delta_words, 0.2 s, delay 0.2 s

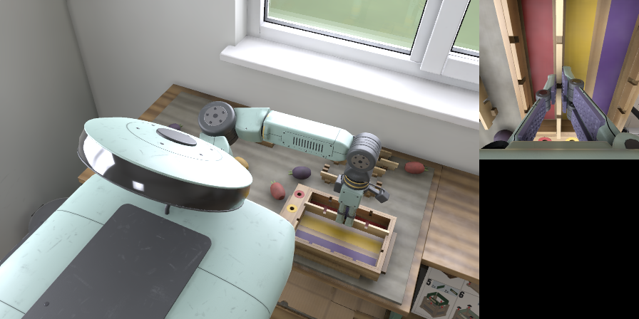R 290 958 746, 0 100 0, -44 0 -90, 6. Base. Camera 1014, 0 70 71, 100 0 0

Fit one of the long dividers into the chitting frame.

R down 3 tipaway 0 close 6 B500500500
